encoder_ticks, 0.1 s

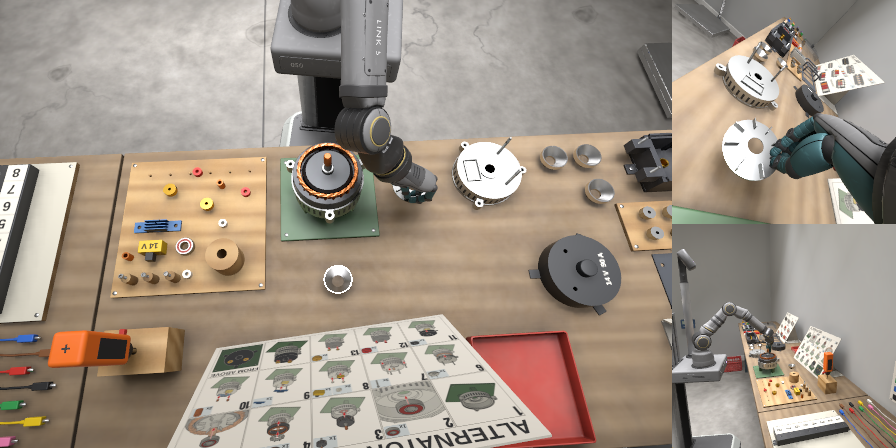R joints -26 37 -14 95 -118 -49 73, 488 218 65, -1 1 -100, 18 98 1, 0, tips 13 33 104, 20 44 105, 6 43 105. Torso joints 571. Base. Camera 784 94 674, -35 -2 -94, -9 100 1
1757,2473,1888,3133,701,1489,2878,0,13,33,104,20,44,105,6,43,105,571,0,0,2048

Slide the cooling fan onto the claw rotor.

1780,2377,1839,3173,668,1438,2940,0,14,43,101,19,39,104,5,39,103,571,0,0,2048
